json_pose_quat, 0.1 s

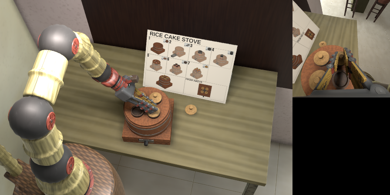R 504 -42 994, 20 -67 -72, -90 -42 14, 17. Base. Camera -142 -547 2368, 41 34 -85, 53 -84 -8
{"arm": {"position": [0.504, -0.042, 0.994], "rotation": [0.253, 0.795, -0.474, 0.280], "gripper": 0.017}, "base": [0.000, 0.000, 0.000]}

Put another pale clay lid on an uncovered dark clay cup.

{"arm": {"position": [0.505, -0.042, 0.994], "rotation": [0.253, 0.795, -0.475, 0.279], "gripper": 0.028}}
